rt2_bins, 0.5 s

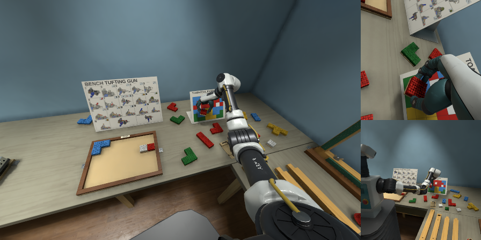R 586 -454 123, -1 0 -100, 70 72 0, 34, tips 15 22 124, 24 71 125, 6 71 125, -10 43 56, -22 42 51. Base. Head -26 38. Camera 126 -44 600, 64 -34 -69, -43 -90 4

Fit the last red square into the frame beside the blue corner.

0 128 128 128 128 128 128 203 128 128 128 128 128 128 128 128 128 128 128 128 128 128 128 82 186 186 128 128
